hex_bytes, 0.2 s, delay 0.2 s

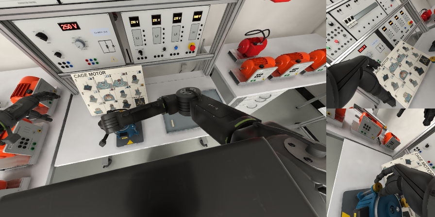R -271 543 189, 0 100 -1, -88 0 48, 1, tips -1 30 105, 24 50 105, 6 38 58, -9 34 52, -18 33 47. L -448 384 225, 10 91 41, -20 42 -88, 81, tips 13 10 103, 18 -89 104, 3 -90 105, -11 -90 102, -24 -88 86. Base. Camera 721, 0 86 50, 100 0 0

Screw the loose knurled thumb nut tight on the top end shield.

800800800800800800FED800800800800800800800800800800800800800800800800800800800800800000800800800800800800800800800800800800800800800800800800
